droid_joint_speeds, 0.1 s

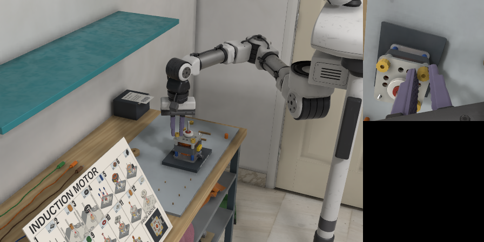R joints 55 97 -86 122 98 -90 -50, 645 49 952, 0 1 -100, 89 46 1, 16. Torso joints 644. Base. Camera 102 1380 1733, 33 -83 -46, -93 -38 2

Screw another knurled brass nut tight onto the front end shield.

[0.05, -0.03, -0.03, -0.06, -0.04, 0.00, -0.12, 0.92, 0.000, 0.000, 0.000, 0.00]
